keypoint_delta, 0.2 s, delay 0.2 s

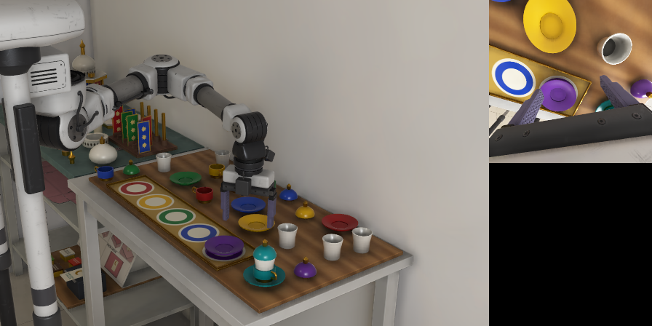R 14 708 1439, 0 100 0, 94 0 -34, 100. Base. Camera 1555, 0 37 93, 100 -1 0

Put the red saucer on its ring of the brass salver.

R595493543498499508500500490 B500500500
